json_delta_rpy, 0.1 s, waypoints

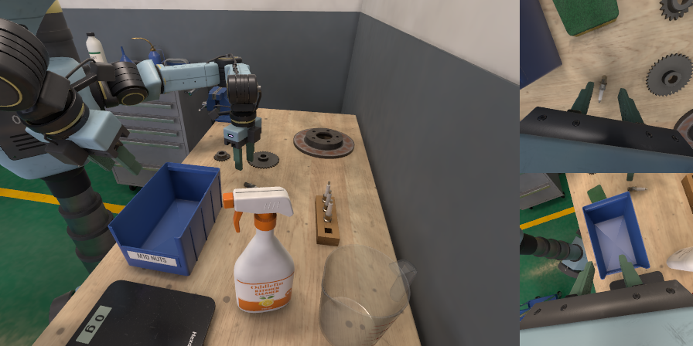R 419 142 243, -31 35 -88, 75 67 0, 45. L 318 450 89, 0 0 -100, -40 92 0, 45. Camera 866 133 489, -68 46 -57, 56 83 0

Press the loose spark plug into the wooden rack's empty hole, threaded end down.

{"right": {"position": {"x": 9.7, "y": 37.0, "z": 1.1}, "rotation": {"roll": 7.7, "pitch": 6.5, "yaw": -14.7}}, "left": {"position": {"x": 3.8, "y": -0.6, "z": -15.6}, "rotation": {"roll": 0.2, "pitch": -0.4, "yaw": 1.4}}}
